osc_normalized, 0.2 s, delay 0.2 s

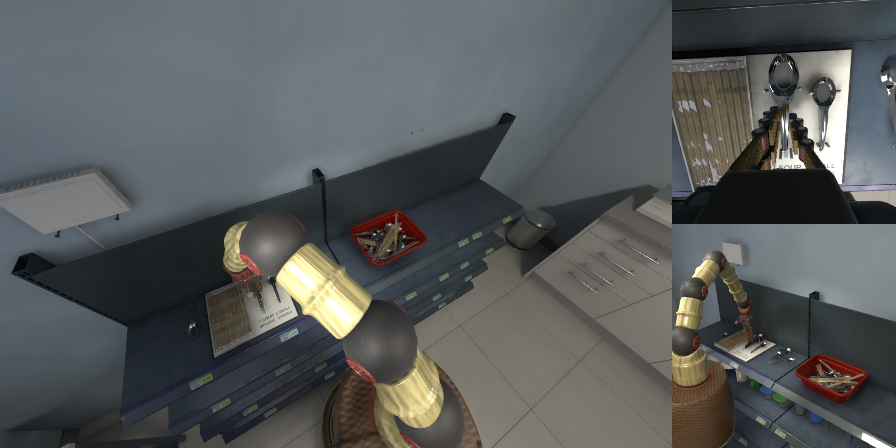R 533 426 57, 12 4 -99, 27 -96 0, 15. Base. Camera 56 183 956, 65 -14 -75, -20 -98 1

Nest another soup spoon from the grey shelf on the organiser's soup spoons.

[-0.013, -0.003, 0.005, 0.008, -0.012, -0.001, 0.86, 0.000, 0.000, 0.000]
